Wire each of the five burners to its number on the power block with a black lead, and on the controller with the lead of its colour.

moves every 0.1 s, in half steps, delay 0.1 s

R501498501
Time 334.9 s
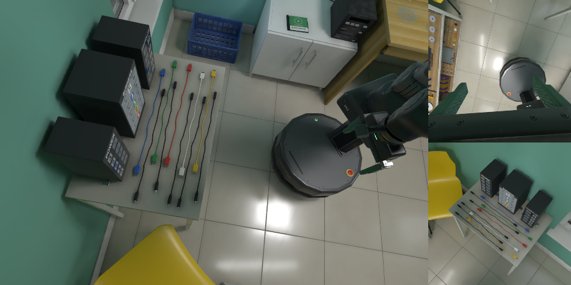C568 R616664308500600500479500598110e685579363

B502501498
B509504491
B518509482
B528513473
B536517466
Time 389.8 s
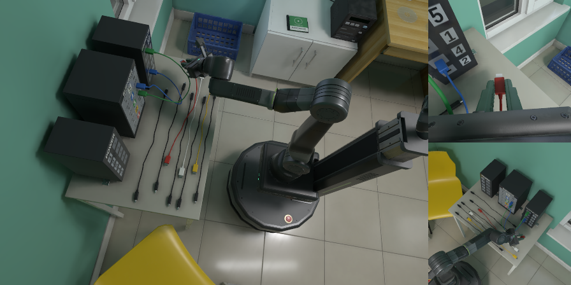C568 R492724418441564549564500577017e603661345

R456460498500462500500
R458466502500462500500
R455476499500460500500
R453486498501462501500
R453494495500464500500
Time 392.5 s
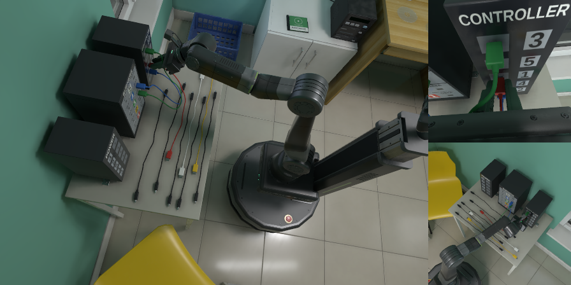C568 R464716406423562511515500599017e588666352

R480506501501500501500
R482506502
R482506502
hold
hold
hold
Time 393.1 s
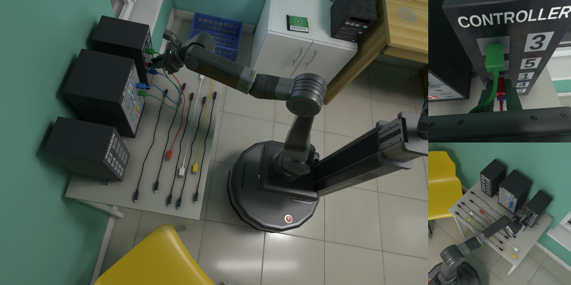C568 R464716406423563512515500599017e587666352

R489504500499500501500
R496500499500500500500
R501498499
R506498497499500499500
R507496498
hold
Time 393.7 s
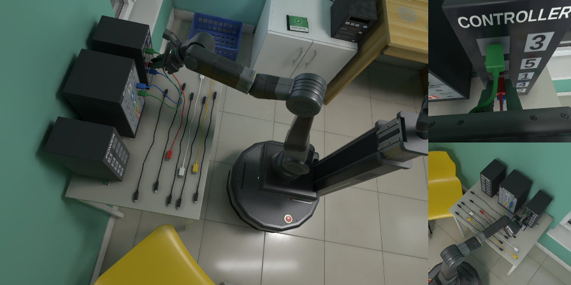C568 R464716406424564511515500599017e588666352

hold
hold
R503498497501500499510
R501498499
hold
hold
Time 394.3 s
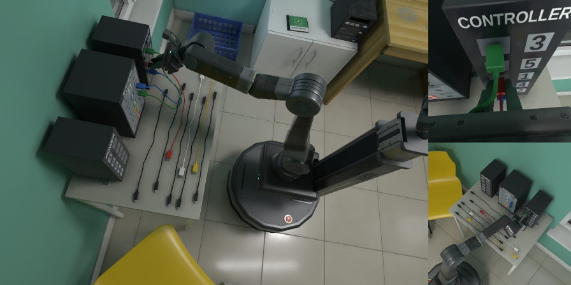C568 R464716406424564512515500599027e587666352

hold
R504498498
R524488495
R546474491500498500503
R572466487500492500500
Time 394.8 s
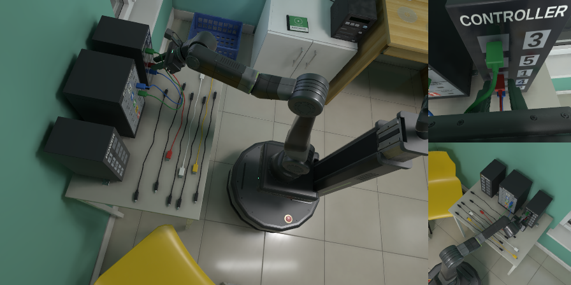C568 R469713406424564511514500599030e592664350

R587472485500486500500
R596482485500476500500
R598494482500466500500
R595500476500462500500
R589504471500462500500
